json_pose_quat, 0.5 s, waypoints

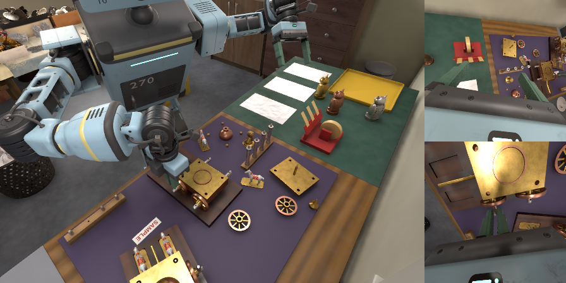R 536 -127 868, -1 0 -100, 95 32 -1, 9. L 440 390 1047, 64 -17 -75, -6 -98 18, 110. Base. Camera 929 -213 1399, -62 35 -70, 52 86 -3
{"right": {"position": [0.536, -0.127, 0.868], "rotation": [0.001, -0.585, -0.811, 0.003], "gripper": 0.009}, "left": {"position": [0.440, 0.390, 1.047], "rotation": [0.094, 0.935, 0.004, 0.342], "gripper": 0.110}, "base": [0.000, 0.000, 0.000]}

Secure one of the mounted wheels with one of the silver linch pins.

{"right": {"position": [0.536, -0.127, 0.863], "gripper": 0.000}}
